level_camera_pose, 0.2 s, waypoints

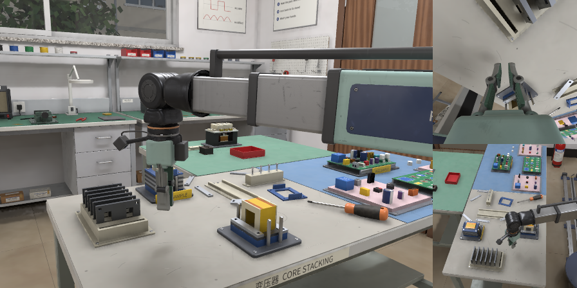R -102 257 699, 1 100 2, 16 -2 99, 14. Base. Camera 343, 0 19 98, 100 -2 0
R475564425501600502516498599014 B500500500

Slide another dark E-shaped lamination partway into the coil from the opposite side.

R461561429501600501481499598014
